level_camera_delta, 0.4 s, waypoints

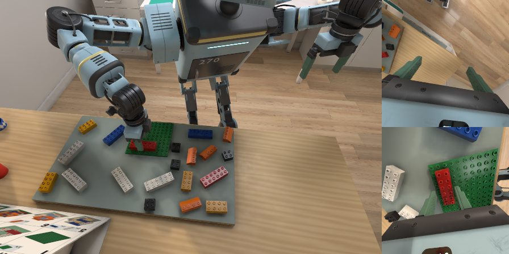R -179 618 437, -1 100 0, 9 0 100, 44. L 412 403 559, 0 100 0, 97 0 24, 110. Base. Camera 683, 0 77 63, 100 0 0

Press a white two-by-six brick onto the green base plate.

R538476426500474500503 L500500500 B500500500
